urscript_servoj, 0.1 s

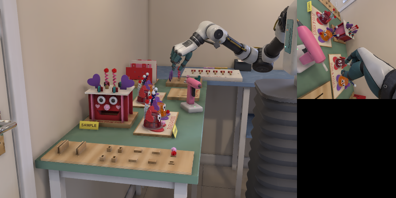R joints 10 53 129 55 -71 -20, 475 -321 179, 36 -19 -91, 67 73 11, 14, tips 15 26 125, 15 67 125, 6 44 75, -10 40 66, -22 39 60. Torso joints 360. Base. Camera 343 1146 434, 17 -95 -27, -98 -18 0
servoj([0.1738, 0.9318, 2.2472, 0.9659, -1.2452, -0.3528])
rq_move(218)
set_thumb([0.015, 0.026, 0.125])
set_index([0.015, 0.067, 0.125])
set_middle([0.006, 0.044, 0.075])
set_ring([-0.010, 0.040, 0.066])
set_little([-0.022, 0.039, 0.060])
set_torso([0.360])
set_base([0.000, 0.000, 0.0000])

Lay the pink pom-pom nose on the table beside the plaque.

servoj([0.1770, 0.9259, 2.2497, 0.9616, -1.2532, -0.3530])
rq_move(217)
set_ring([-0.010, 0.040, 0.067])
set_little([-0.021, 0.039, 0.060])
set_base([0.000, 0.003, 0.0021])
